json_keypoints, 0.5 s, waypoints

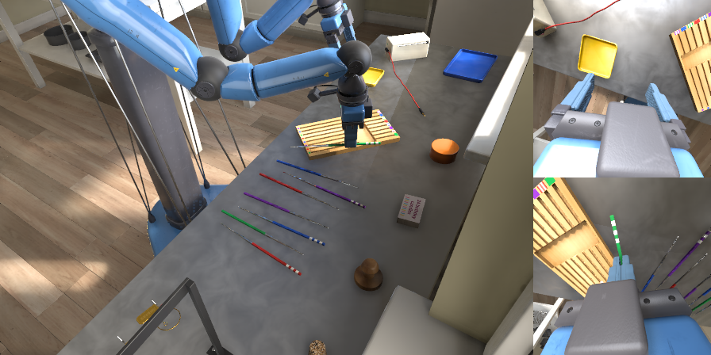R 560 85 55, 2 1 -100, 51 -86 0, 4. L 397 377 133, 30 16 -94, 16 -98 -11, 94. Camera 877 -632 683, -47 55 -69, 82 57 -10
{"right": {"points": [557.8, 82.8, 175.4, 553.8, 94.9, 55.5, 565.9, 74.3, 55.4]}, "left": {"points": [360.9, 358.4, 245.6, 406.2, 321.1, 126.4, 388.4, 433.0, 139.2]}}

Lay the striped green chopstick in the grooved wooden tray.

{"right": {"points": [520.6, 194.0, 163.3, 517.4, 205.2, 43.4, 531.7, 190.9, 43.4]}, "left": {"points": [360.6, 358.8, 245.7, 406.0, 321.4, 126.6, 388.2, 433.3, 139.2]}}
